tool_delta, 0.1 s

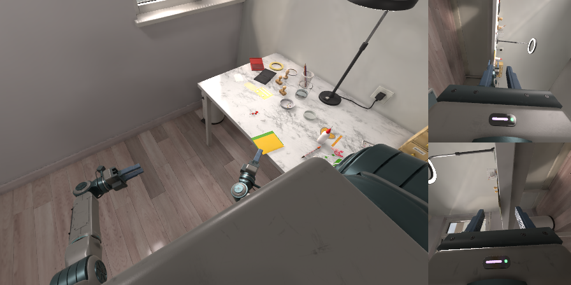R 211 740 458, 48 0 88, 0 100 -1, 70. L -323 700 369, 87 0 50, 0 -100 0, 30. Camera 1435, 0 81 59, 100 0 0

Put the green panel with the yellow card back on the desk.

R500462476499500501540 L500500500
